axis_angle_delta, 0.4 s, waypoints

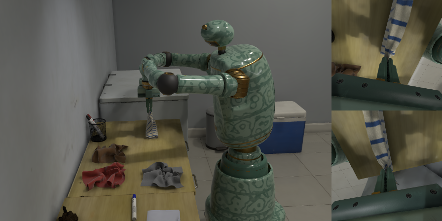R 501 -122 896, 3 -1 -100, 100 -1 3, 3. L 505 35 894, 2 0 -100, -100 1 -2, 2. Base. Camera 491 1752 1482, -4 -94 -33, -100 5 -3

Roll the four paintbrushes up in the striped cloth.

right position: -4.6 0.1 -1.7; rotation: 0.02 -1.00 -0.01 3.4; gripper: 0.4
left position: -4.6 0.2 -1.8; rotation: -0.09 -1.00 -0.03 3.4; gripper: 0.4
base: 0.0 0.0 0.0
